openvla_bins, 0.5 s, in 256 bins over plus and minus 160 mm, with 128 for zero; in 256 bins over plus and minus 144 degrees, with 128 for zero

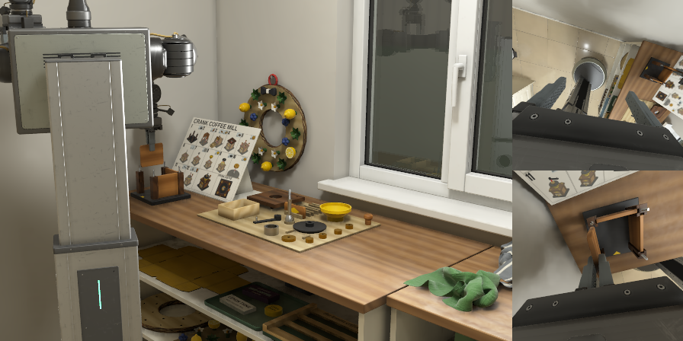R -403 -88 2486, 1 97 23, 61 18 -77, 7. L -730 -370 2054, 1 97 22, 72 -16 68, 110. Base. Camera 666, -1 -97 -23

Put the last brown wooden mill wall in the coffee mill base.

128 140 130 128 128 128 0 128 128 128 128 128 128 255 128 128 128
